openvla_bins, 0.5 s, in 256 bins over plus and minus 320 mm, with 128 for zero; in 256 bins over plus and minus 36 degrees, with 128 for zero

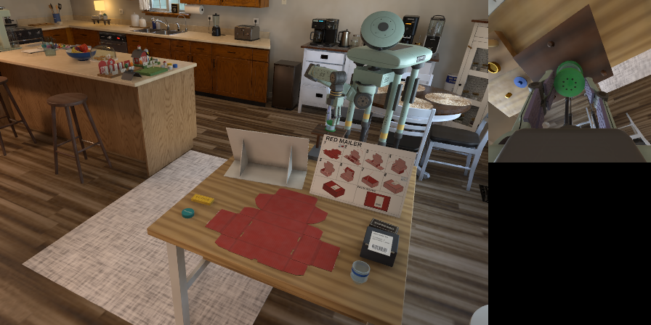R 502 -243 1930, -2 88 48, -55 -41 73, 52. Base. Camera 927, 2 -88 -48

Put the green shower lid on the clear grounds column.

128 132 130 128 128 128 93 128 128 128
